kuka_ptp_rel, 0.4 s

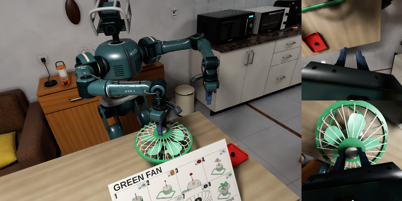R joints 97 19 -95 65 98 -90 18, 570 -105 199, 0 1 -100, 48 -88 -1, 38. L joints 104 38 -106 80 -78 85 -90, 542 229 196, 0 1 -100, -77 63 0, 28. Torso joints 415. Base. Camera 1110 -497 759, -72 46 -52, 58 81 -9

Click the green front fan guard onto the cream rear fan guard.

R: PTP_REL {A1 -0.73, A2 -0.09, A3 -0.11, A4 -0.27, A5 -0.40, A6 0.56, A7 -0.18}
R: GRIP(1.5)
L: PTP_REL {A1 -0.06, A2 -0.21, A3 0.00, A4 -0.29, A5 0.03, A6 0.05, A7 -0.08}
